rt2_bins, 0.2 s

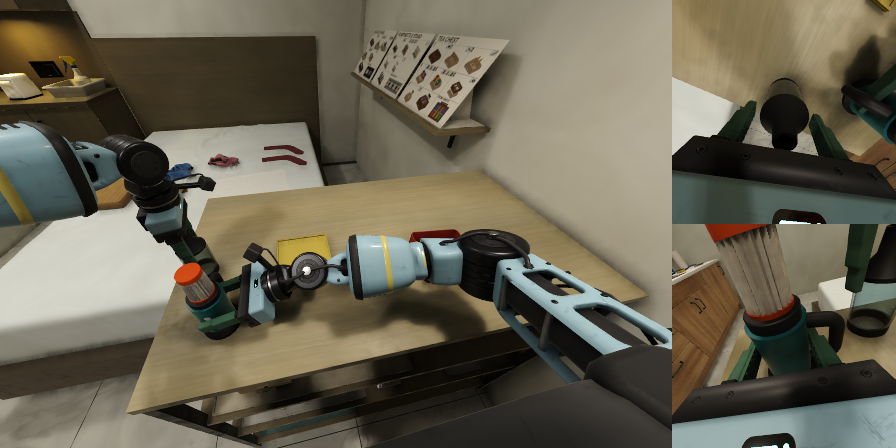R 450 172 57, -1 96 -27, 100 1 -1, 61. L 593 229 92, 0 0 -100, -98 -22 0, 75. Base. Camera 191 -18 467, 72 -16 -67, -22 -98 0

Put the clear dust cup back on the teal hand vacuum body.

0 128 128 128 128 128 128 146 128 127 115 128 128 128 82 128 128 128
